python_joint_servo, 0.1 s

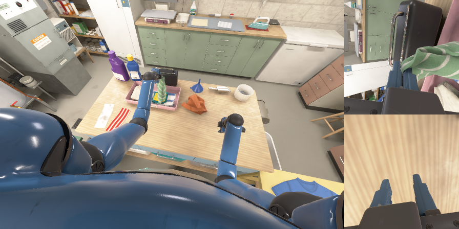R joints 5 5 106 1 -96 -94, 511 -249 103, 25 0 -97, 97 -2 25, 39. L joints 6 33 72 7 -48 -99, 812 273 247, 85 0 -53, -53 1 -85, 6. Torso joints 840. Base. Camera 98 15 851, 52 11 -85, 21 -98 0
right.servo_j([0.089, 0.079, 1.843, 0.021, -1.669, -1.636])
right.gripper.move(0.039)
left.servo_j([0.106, 0.579, 1.253, 0.122, -0.831, -1.721])
left.gripper.move(0.006)
torso.move(0.840)
base.move(0.000, 0.000, 0.000)

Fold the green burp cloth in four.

left.servo_j([0.107, 0.578, 1.304, 0.125, -0.863, -1.715])
left.gripper.move(0.004)
